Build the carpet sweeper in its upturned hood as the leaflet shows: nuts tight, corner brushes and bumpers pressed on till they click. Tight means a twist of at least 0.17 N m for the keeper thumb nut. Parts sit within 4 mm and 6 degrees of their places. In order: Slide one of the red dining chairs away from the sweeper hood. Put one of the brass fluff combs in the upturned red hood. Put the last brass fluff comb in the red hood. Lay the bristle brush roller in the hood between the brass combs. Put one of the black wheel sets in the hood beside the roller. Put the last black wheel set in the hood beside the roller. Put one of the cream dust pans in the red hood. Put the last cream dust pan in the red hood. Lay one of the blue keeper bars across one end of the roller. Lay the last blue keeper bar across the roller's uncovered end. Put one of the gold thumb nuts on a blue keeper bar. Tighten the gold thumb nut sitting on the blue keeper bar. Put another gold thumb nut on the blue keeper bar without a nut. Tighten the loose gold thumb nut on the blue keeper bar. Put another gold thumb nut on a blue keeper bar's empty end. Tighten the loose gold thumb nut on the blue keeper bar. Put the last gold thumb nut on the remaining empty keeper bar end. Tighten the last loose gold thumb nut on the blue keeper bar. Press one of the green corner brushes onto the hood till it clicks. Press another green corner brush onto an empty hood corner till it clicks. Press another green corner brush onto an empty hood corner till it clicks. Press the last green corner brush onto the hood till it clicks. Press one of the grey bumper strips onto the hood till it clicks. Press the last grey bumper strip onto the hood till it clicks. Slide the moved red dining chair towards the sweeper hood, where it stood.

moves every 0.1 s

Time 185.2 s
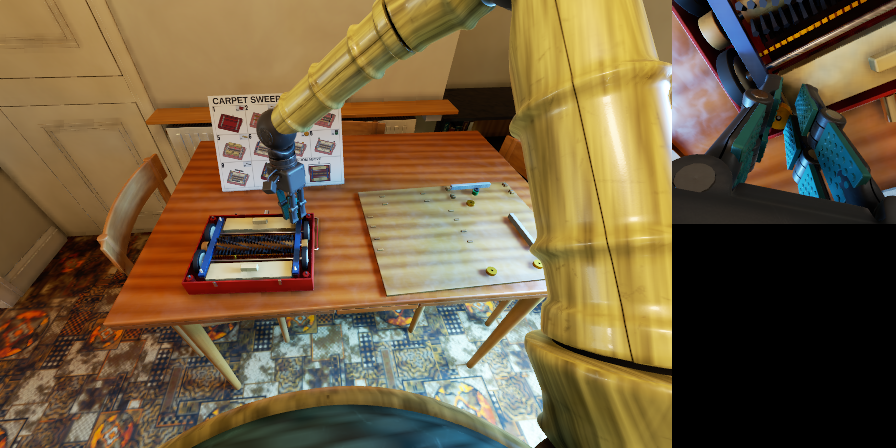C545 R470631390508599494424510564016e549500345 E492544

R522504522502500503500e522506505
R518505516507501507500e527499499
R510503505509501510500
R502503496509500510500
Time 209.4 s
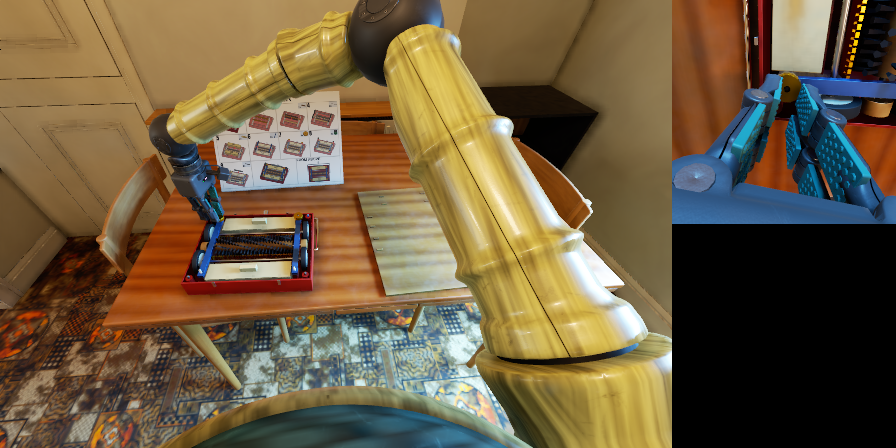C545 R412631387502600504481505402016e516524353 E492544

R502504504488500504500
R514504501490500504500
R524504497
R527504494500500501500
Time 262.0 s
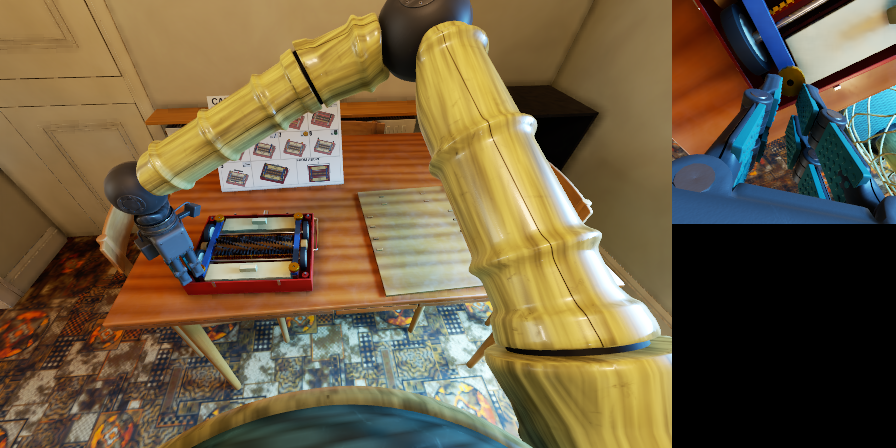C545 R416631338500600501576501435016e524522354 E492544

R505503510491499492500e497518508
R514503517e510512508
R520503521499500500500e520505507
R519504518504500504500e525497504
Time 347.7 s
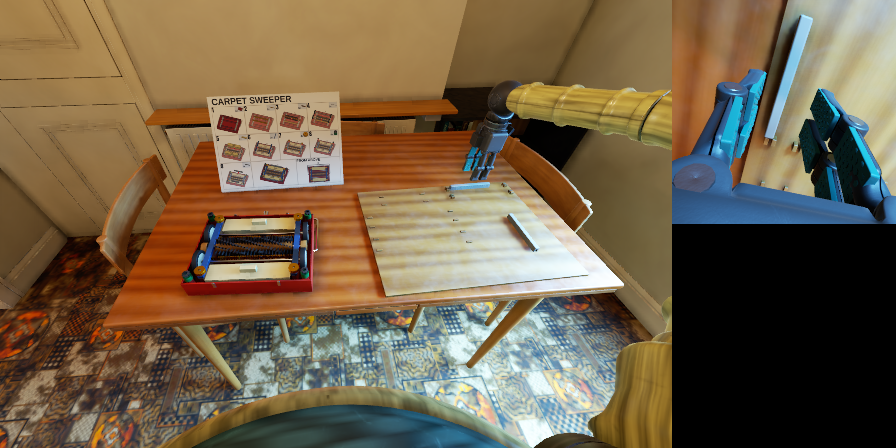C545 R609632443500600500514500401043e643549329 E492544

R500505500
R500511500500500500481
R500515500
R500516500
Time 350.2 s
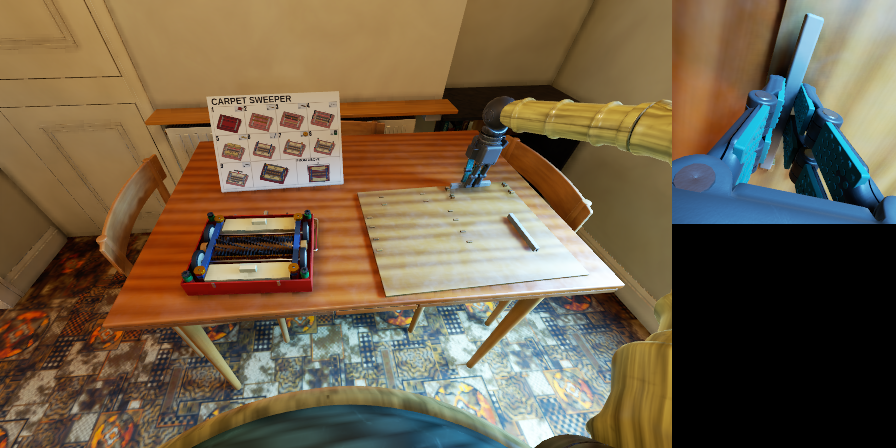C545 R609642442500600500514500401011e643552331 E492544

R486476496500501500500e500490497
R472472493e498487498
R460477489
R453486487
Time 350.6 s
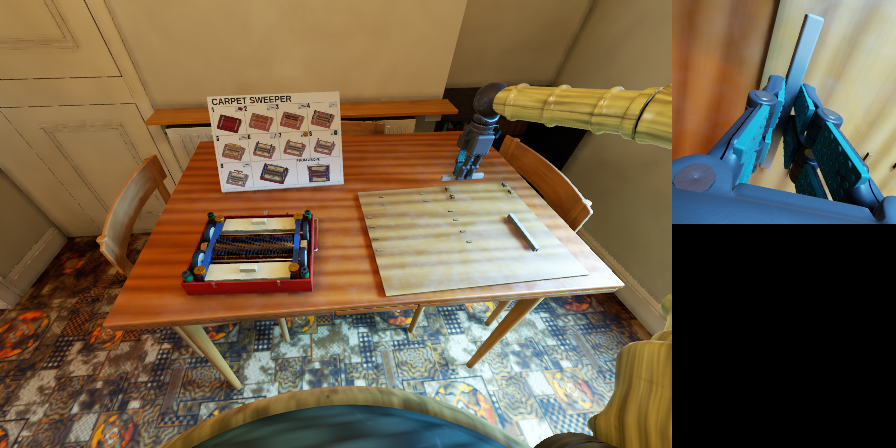C545 R596632439500600501513501401011e642547330 E492544

R449492486499501500500e490489506
R448494486e489492508
R448495486e487491509
R448495486e486490509
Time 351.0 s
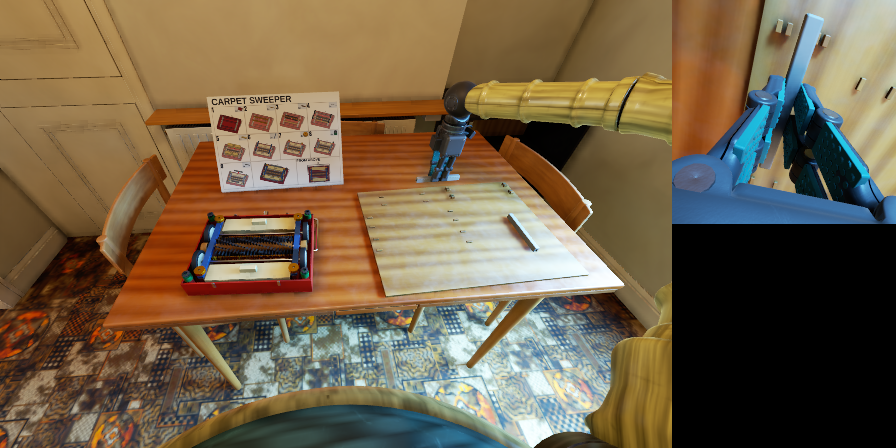C545 R574630432501600500512500401011e637542333 E492544

R448495486500501501500e484490510
R449495486e482489511
R448494486e480489512
R448494486500501500500e479491513
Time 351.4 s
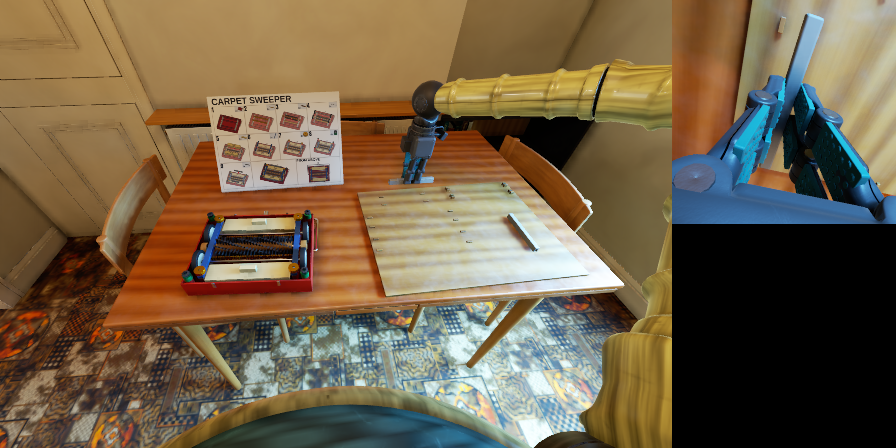C545 R551628426500600500511500401011e629537337 E492544

R448495486e478491513
R449495486e476490513
R449495486499501501500e474490513
R449495486e473491513
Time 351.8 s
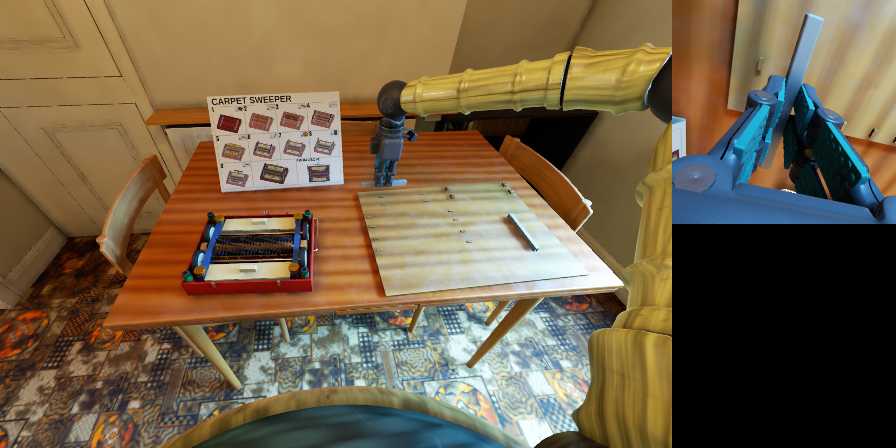C545 R529626419500600500510500400011e618532343 E492544

R448495486e472491513
R448495486e470491513
R448495486500501501500e469492513
R449495486e468492512
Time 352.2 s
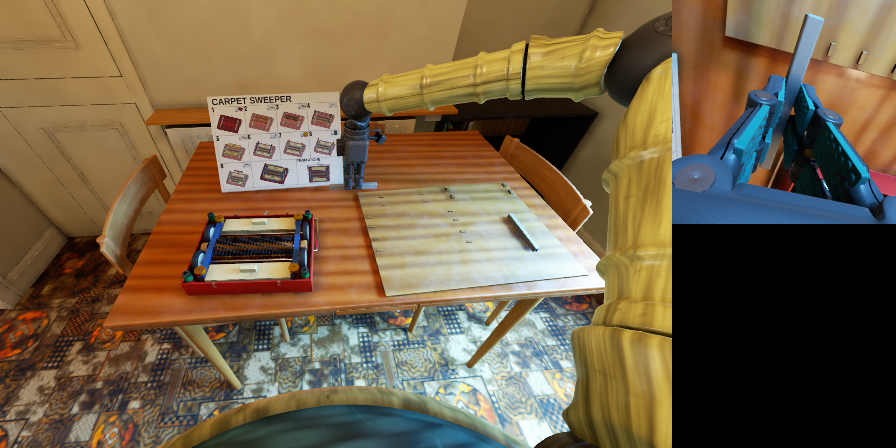C545 R506624413500600500509500400011e604529349 E492544

R450496486e465493512
R449496486e464494511
R448495486500501500500e463494510
R449495486e462494509
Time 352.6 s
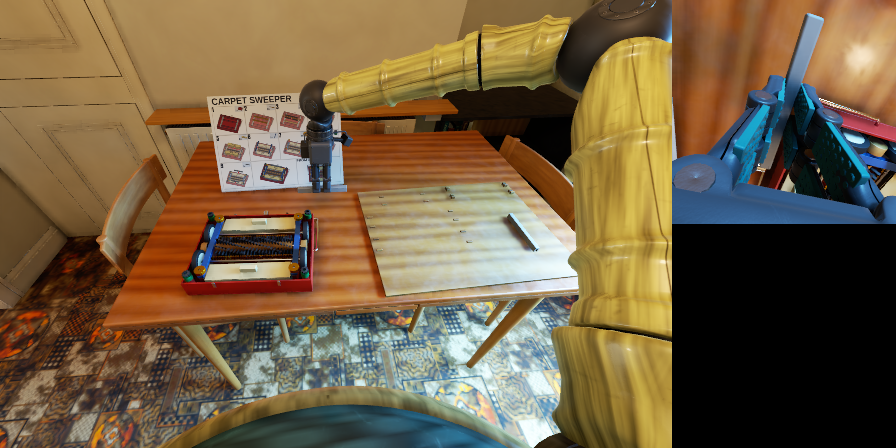C545 R484622406501600500508500400011e588525354 E492544

R449495486e462495508
R449495486e461495507
R449496486500501501500e460496506
R449496486e460498505
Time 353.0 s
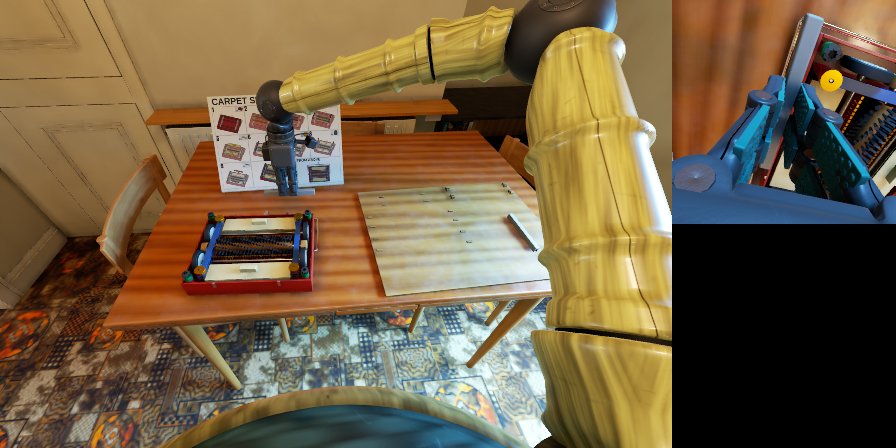C545 R461620400500600500507500400011e570523357 E492544

R451500486e460501505
R456505488e462503505
R466513490e471507505
R478518494500501501500e480510505
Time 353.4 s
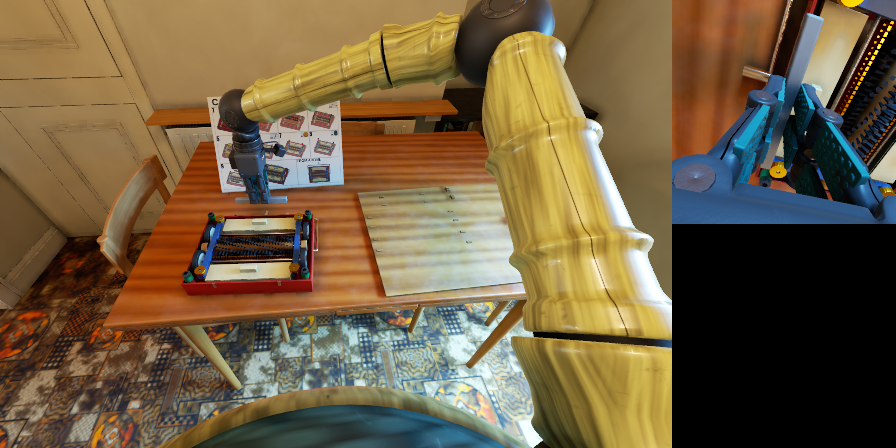C545 R444624395500600500506500400011e554525359 E492544

R490518497e490509504
R498512499e497505502
R500506499e499503501
Re500502501
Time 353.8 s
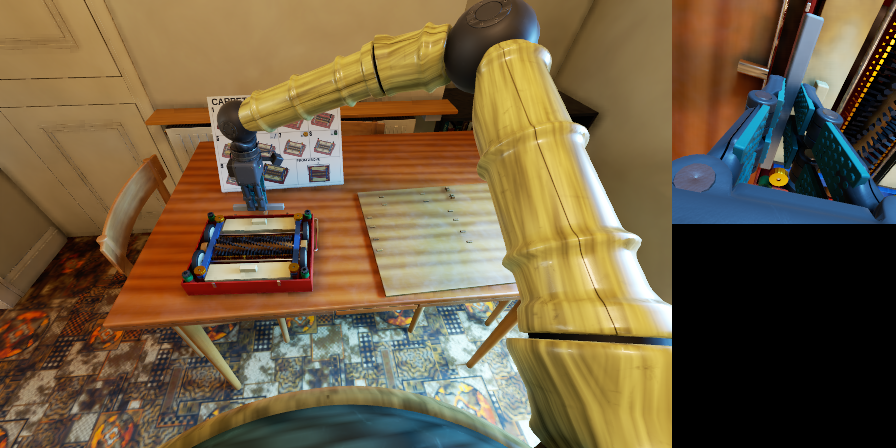C545 R443629394499600500506500400011e551527360 E492544

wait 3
R500500500
hold
R501501500
hold
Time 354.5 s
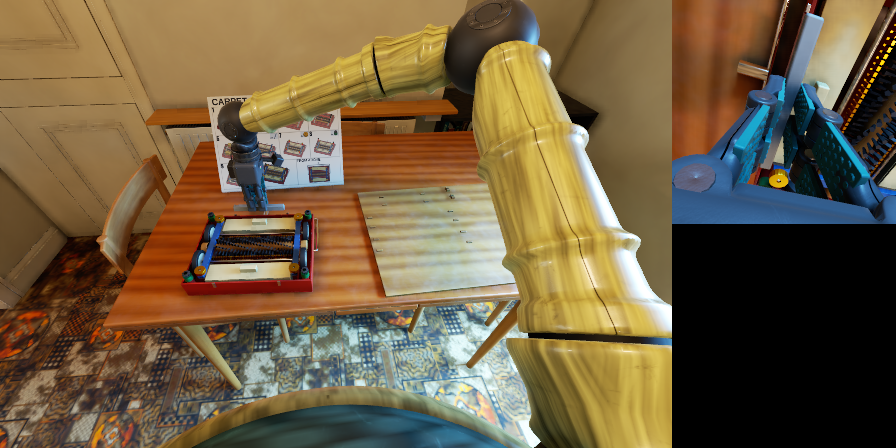C545 R443629394500600500506500400011e551528360 E492544

R500500500
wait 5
R500501500
R500503500500500499500
R500505499
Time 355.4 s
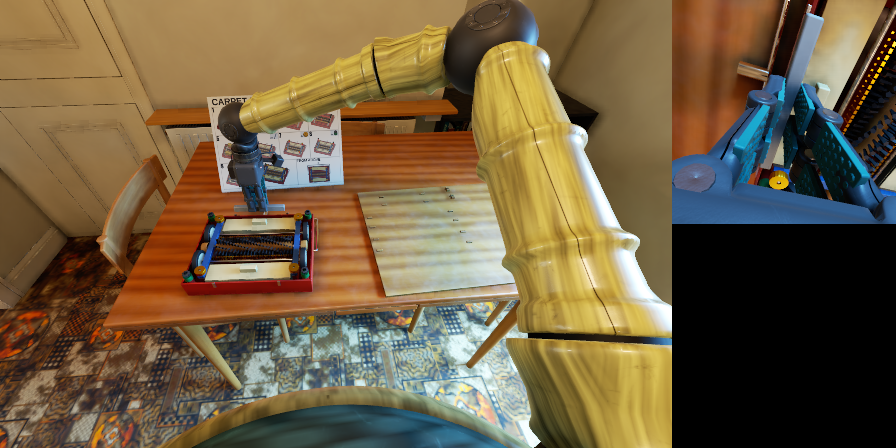C545 R443630394500600500506500400011e550528360 E492544

R500506499
R500506499501500500500
R500505499
R500505500
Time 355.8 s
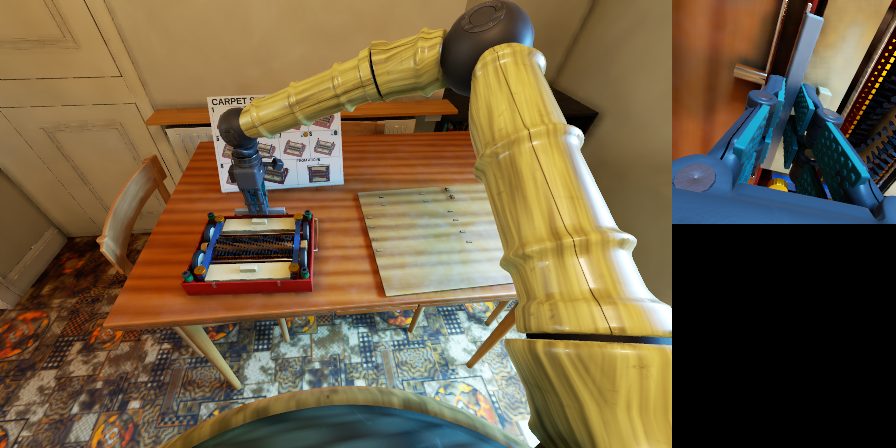C545 R443633394500600501506501400011e550528360 E492544

R500505500
R500505500
R499505500
R499505500
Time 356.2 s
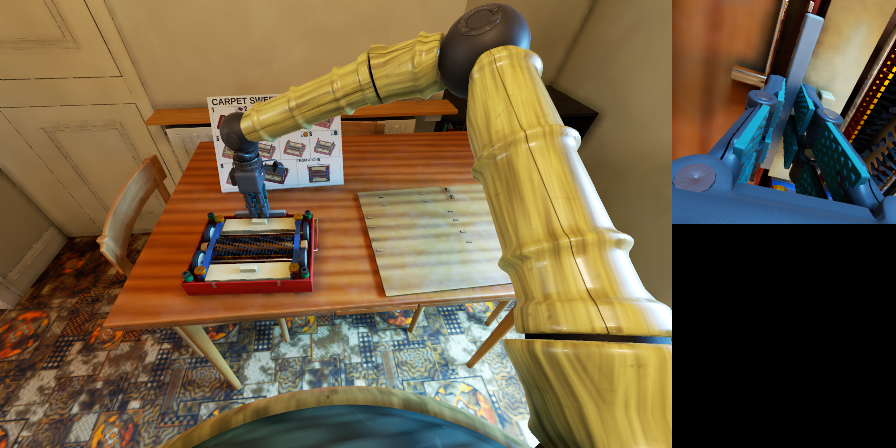C545 R443635394500600501506501400011e549530361 E492544

R500505500
R501505500
R500503500e501505502
hold
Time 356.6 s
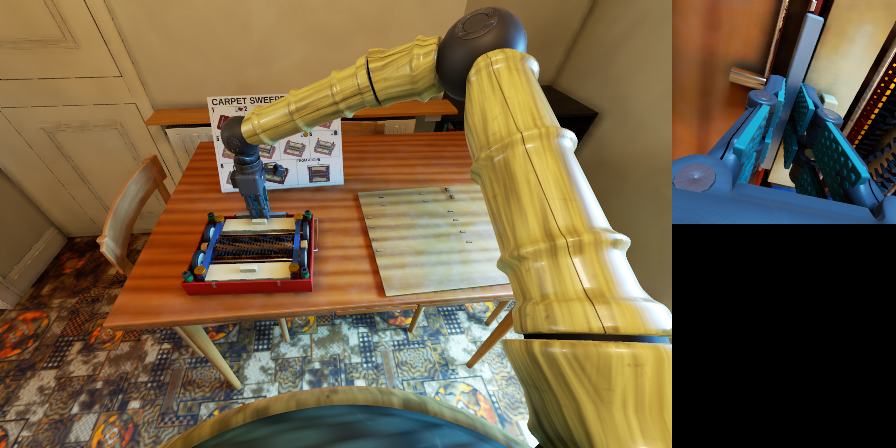C545 R443637394500600501506501400011e549531361 E492544

R500501500
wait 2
R500503499
R500505499
R500509499
R500512499
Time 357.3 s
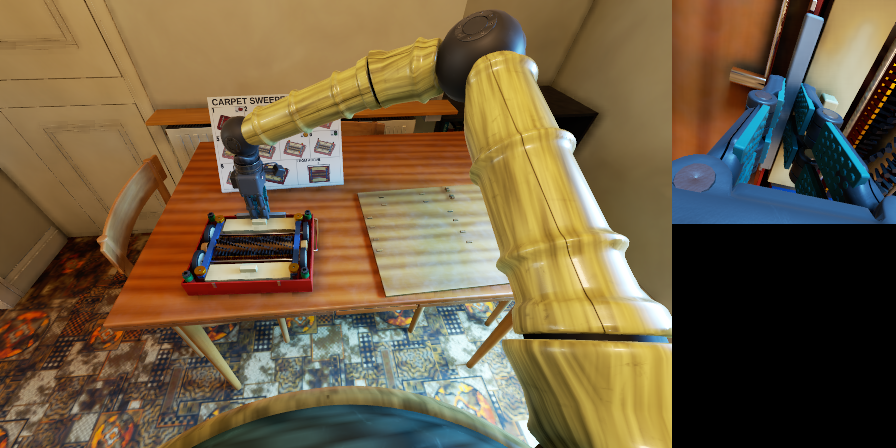C545 R443637394500600501506501400011e549531362 E492544

R500513499
hold
R500508499
R500503499
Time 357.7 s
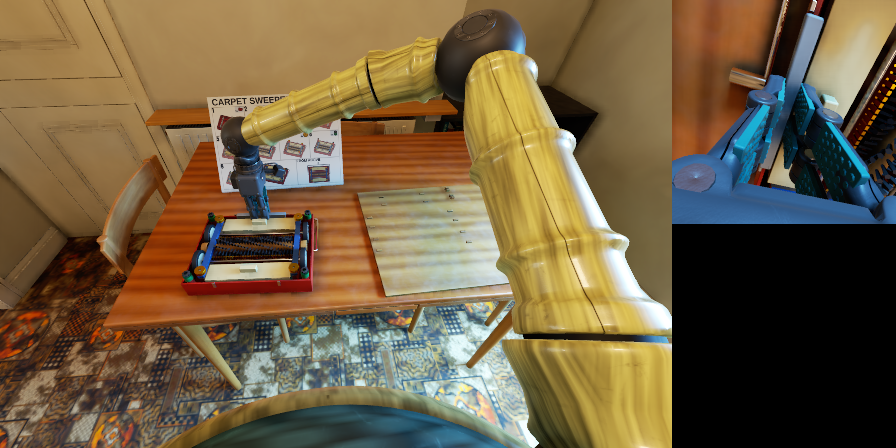C545 R443637394501600501506501400011e549531362 E492544

R500500499
R500498499
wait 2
R500498499500500500510
R500498499500500500508
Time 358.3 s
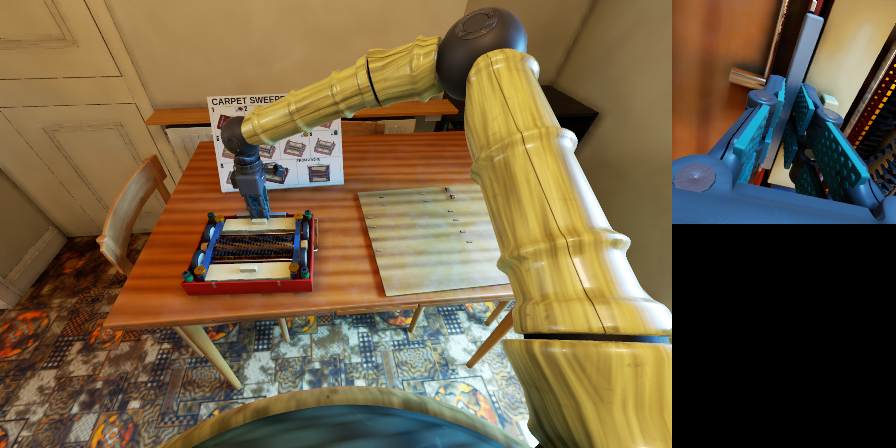C545 R443637394501600501506501400012e549530361 E492544

hold
hold
R500497500
R500488499500501500500e503497499
